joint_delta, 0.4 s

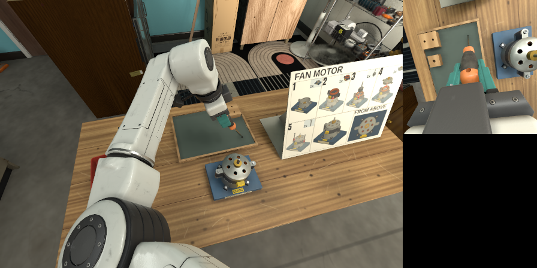R joints -59 67 82 83 -87 -85 67, 836 43 154, 1 -39 -92, -100 -3 0, 32. Torso joints 486. Base. Head -12 56. Camera 512 181 575, 55 -11 -83, -20 -98 0

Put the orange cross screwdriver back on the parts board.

R488509544478579500520468 B500500500 E500500
